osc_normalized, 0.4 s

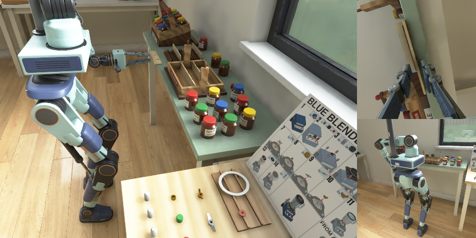R 364 313 802, 100 9 0, 0 0 -100, 24. Base. Camera 263 -1040 1395, 18 78 -60, 98 -19 4

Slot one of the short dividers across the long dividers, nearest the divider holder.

[0.119, 0.011, -0.001, 0.001, -0.008, 0.004, 0.66, 0.000, 0.000, 0.000]
